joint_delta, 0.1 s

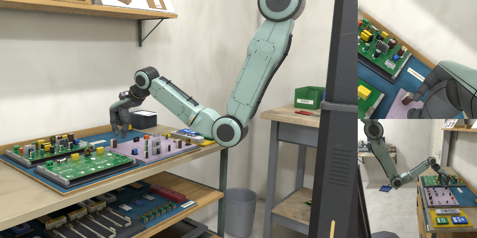R joints -3 14 109 -12 -83 16, 658 10 86, 7 -2 -100, 96 -26 7, 7, tips 19 37 149, 21 75 150, 8 52 87, -13 49 79. Torso joints 678. Base. Camera -158 1022 418, 47 -86 -21, -87 -49 1

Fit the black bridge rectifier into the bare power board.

R569495504550514434501t500500500i500500500m500501502r500500500 B500500500
